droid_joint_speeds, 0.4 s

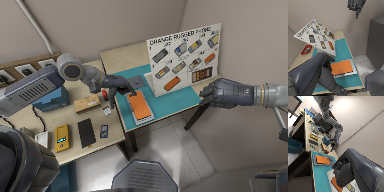R joints 92 69 -81 119 124 -67 -64, 349 -172 223, 23 40 -89, 11 90 43, 0, tips 21 44 80, 17 48 124, 6 43 74, -10 40 66, -22 39 60. L joints 68 75 -89 116 92 -60 1, 383 120 145, -20 -19 -96, -66 75 -1, 69, tips 15 12 123, 15 -102 125, 6 -43 74, -10 -40 66, -22 -39 59. Torso joints 555. Base. Head 6 56. Camera 102 7 604, 55 6 -83, 11 -99 0

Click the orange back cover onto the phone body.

[0.00, 0.00, 0.00, 0.00, 0.00, 0.00, 0.00, 1.00, 0.000, 0.000, 0.000, 0.000, 0.000, 0.000, 0.000, 0.000, 0.000, 0.000, 0.000, 0.000, 0.000, 0.000, 0.000, 0.07, 0.04, 0.04, 0.10, -0.02, -0.02, 0.09, 0.28, 0.000, 0.000, 0.000, 0.000, 0.000, 0.000, 0.000, 0.000, 0.000, 0.000, 0.000, 0.000, 0.000, 0.000, 0.000, -0.001, 0.000, 0.000, 0.000, 0.00, 0.00]
